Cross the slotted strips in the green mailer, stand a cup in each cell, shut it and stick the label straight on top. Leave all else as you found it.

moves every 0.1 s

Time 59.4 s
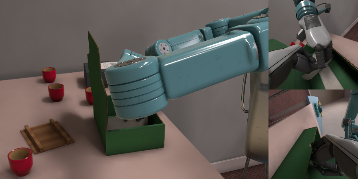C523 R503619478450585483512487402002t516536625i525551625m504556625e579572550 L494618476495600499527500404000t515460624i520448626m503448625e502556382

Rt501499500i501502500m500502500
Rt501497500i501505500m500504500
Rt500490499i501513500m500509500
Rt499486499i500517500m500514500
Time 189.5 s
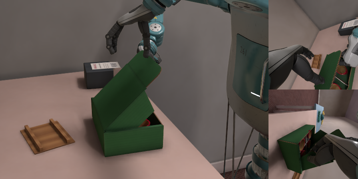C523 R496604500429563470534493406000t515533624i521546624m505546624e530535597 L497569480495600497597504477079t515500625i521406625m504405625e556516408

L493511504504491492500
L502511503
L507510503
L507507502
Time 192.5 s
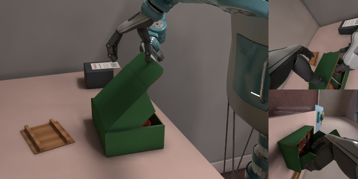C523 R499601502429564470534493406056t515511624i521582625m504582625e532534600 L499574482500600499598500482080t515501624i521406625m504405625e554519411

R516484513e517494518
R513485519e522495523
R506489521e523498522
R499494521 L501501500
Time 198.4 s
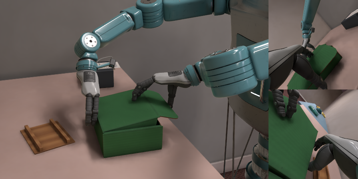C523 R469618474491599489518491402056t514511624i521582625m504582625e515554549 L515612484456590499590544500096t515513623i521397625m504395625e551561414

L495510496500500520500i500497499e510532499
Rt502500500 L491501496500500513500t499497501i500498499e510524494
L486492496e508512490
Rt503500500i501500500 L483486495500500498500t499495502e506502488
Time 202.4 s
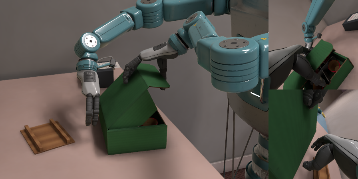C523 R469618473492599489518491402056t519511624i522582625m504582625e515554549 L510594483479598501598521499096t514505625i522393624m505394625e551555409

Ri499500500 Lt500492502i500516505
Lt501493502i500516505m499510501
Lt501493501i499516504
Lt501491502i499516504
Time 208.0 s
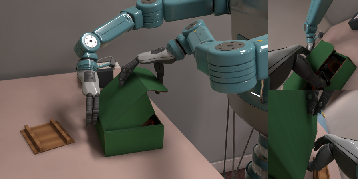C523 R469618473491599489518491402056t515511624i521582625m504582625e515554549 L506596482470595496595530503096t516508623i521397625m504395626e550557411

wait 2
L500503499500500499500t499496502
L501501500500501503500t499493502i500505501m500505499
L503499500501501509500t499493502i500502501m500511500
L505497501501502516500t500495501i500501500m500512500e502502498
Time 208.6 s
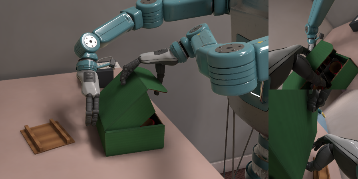C523 R469618473492599489518491402056t515511624i521582625m504582625e515554549 L506596482461592498592539503091t515505624i521398625m504401625e551558411

L506494501501503521500t500495501i500505501m500499500e502503499
L505494502500503518500t500491501i500506501m500497500e501503500
L504497501500502512500t500484501i500511501m500500501e500503501
L502498501501501506500m500504500
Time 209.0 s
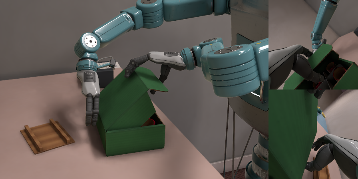C523 R469618473492599489518490402056t515511624i521582625m504582625e515554549 L507594483441581500581559500073t515493625i521407627m504402626e551559411

Lt500502499i500500499
Li500494499m500504499
Lt500505499i500497499m500500499
Lt500496500i500503500m500501500
Lt500501500i500501500m500502500
Li500502500
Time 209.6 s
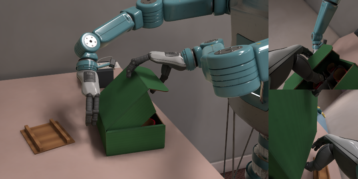C523 R469618473491599489518491402056t515511624i521582625m504582625e515554549 L507593483440580500580560500073t515495625i521406626m504407625e551559410

Li500502500m500502500
hold
hold
hold
L499500500
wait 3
L502501500500500499500t500505500i500496500m500496500
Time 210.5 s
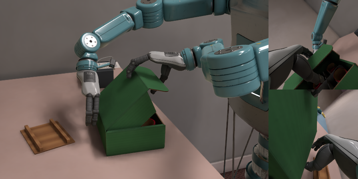C523 R469618473492599489518491402056t515511624i521582625m504582625e515554549 L507593483440580500580560500074t515497625i521409626m504408625e551559410

L505502500500501497500t500510500i500490500m500490500
L507502500500501494500t500510499i500493500m500490500
L507501500500501491500i500494499
L505499500500500488500
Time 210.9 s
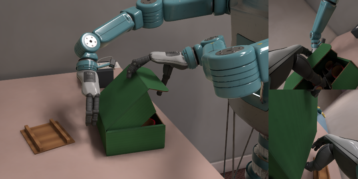C523 R469618473491599489518491402056t515511624i521582625m504582625e515554549 L510594483447585501585553499094t515508624i521399625m504398625e551559410

L503497500500500486500i500498500
L502496500499500484500e498489499
L502495501499500484500
L501494501500500484500
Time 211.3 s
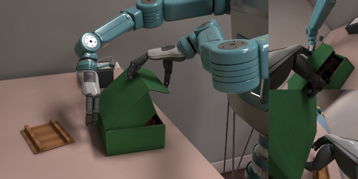C523 R469618473492599489518491402056t515511624i521582625m504582625e515554549 L512593483467594500594533499096t515508624i521396625m504398625e551555409

L500495500500500483500
L500495500500500483500i500502500
L500495501500500483500
L500496501500500486500i500502500
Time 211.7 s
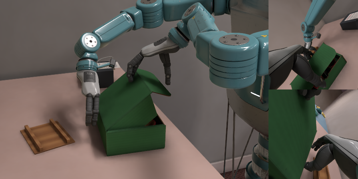C523 R469618473491599489518491402056t515511624i521582625m504582625e515554549 L513591483487599500599513499096t515508624i521398625m504398625e550553410

L500498501500500490500
L500499500500500495500i500501501
hold
hold
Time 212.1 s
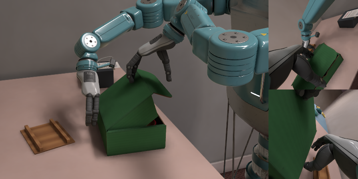C523 R469618473491599489518491402056t515511624i521582625m504582625e515554549 L513590484500600500600500499095t515508624i521398625m504398625e550552411

hold
hold
Lt500492501i500498499m500506500
L498501499m500512500
L496501498500500501500i500497499e500497499
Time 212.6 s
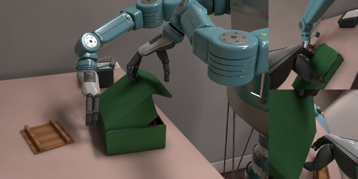C523 R469618473491599489518491402056t515511624i521582625m504582625e515554549 L513590483499600500600501499084t515502624i521400626m504406625e550552411

L495502498t500495500m500505500e500497499
L495501498500500501500t500496500m500499500
L495501498500500501500t501495500i500502500m500501500
L494501498500499502500t501493500i500505501m500504500
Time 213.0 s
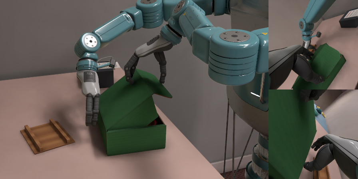C523 R469618473491599489518491402056t515511624i521582625m504582625e515554549 L510591482498600500600502499077t515497624i521401626m504408625e550551410

L494502498500499503500t500493500i500505501m500505500
L494503498500500506500t500501500i500498499m500501500
L494506498500500511500i500501498
L494509497500500514500i500501498m500498500
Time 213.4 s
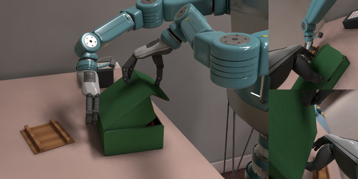C523 R469618473491599489518491402056t515511624i521582625m504582625e515554549 L507593482486599500599514500073t515496624i521407627m504411625e550553409

L494510497500500515500i500503498
L492510497500500511500t500494500i500496500m500501500
L490510497500500506500t500483500i500502501m500505500
L488510497500500501500t500476499i500507502m500509500
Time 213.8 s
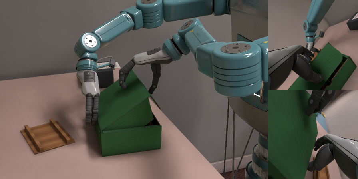C523 R469618474491599489518491402056t515511624i521582625m504582625e515554549 L503597480473596500596527500066t516491625i521408627m504413625e552557407

L488508497500500499500t500485500i500505501m500506500
L489507497500500498500t499510499i500500498m500495500
L492507497500500497500t499515499m500492500
L495505498t499515499
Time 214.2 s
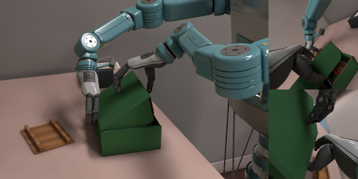C523 R469618473492599489518490402056t514511624i521582625m504582625e515554549 L500599479476597500597524500073t516498624i521410625m504410625e552558407

Lt499508499m500498500
hold
Lt498499500
Lt498497500
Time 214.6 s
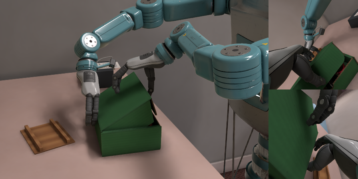C523 R469618473492599489518491402056t515511624i521582625m504582625e515554549 L500600479477597500597523500079t516504623i521410625m504409625e552558407

Lt498495501
L498501500500502500500t498495501e500496498
L497502500500504500500t498494501
L498504500500505501500t498492501
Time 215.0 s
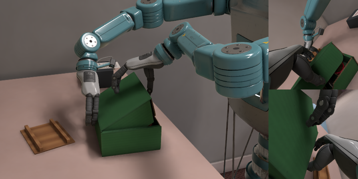C523 R469618473492599489518491402056t515511624i521582625m504582625e515554549 L499600480477597501597523496078t516502624i521410625m504409625e552557407

L500508500500504503500t498492500
Ri501500501 L501510500500503504500t497492500
Rt501501501 L502510500500502506500t497492500
L503510500500501506500
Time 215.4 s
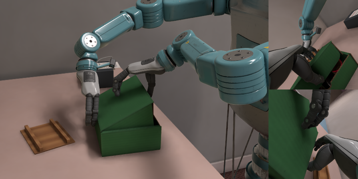C523 R469618473492599489518491402057t515511625i521583626m504582625e515554549 L500604480471596502595529493073t515497624i521410625m504409625e553559405

L505510500501500506500
Ri501501500 L504508500501500505500t498494501
Rt500506499i500498499m500498500 L503507500500500504500
Rt501511499i500494499m500496500 L501504500500500503500
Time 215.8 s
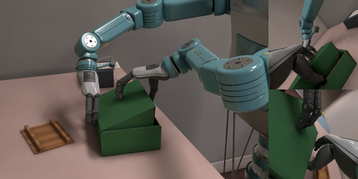C523 R469618473492599489518491402053t515514625i521583626m504581625e515554549 L501606480465594503594535493070t514495625i521409625m504409625e555563405

Rt501513498i500492499m500496499 L500502500t499497500
Rt500506500m500498500
Rt500499500i500498500m500501500
Rt500495500i500501500 Lt499498500
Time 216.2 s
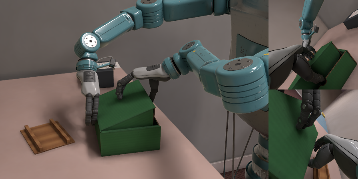C523 R469618473492599489518490402042t515521624i520578625m504579625e515554549 L501607480465593503593535493070t514495625i521409625m504409625e555564405

Rt500502500i501497500m500495500
Rt500508499i501494500m500493500 L501500500500500501500t500499500
Rt500511498i501492499m500493499 L502500500500501502500
Rt500510498i500492499m500495499 L504499501500501503500
